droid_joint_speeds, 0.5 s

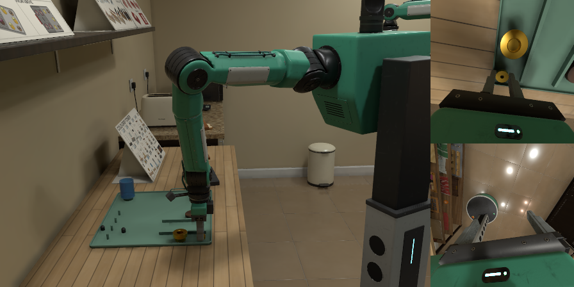R joints 16 116 -3 125 118 -87 29, 375 -444 1349, 0 0 -100, 0 -100 0, 110. L joints 43 100 -113 113 53 -25 98, 161 579 881, 1 0 -100, 89 -46 0, 28. Torso joints 836. Camera -974 1066 1555, 86 -42 -29, -44 -90 -3

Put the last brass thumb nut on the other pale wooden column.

[-0.01, 0.00, 0.01, 0.00, 0.00, 0.00, 0.00, 0.00, 0.16, 0.12, 0.23, 0.24, 0.27, -0.40, -0.01, 0.82, 0.000]
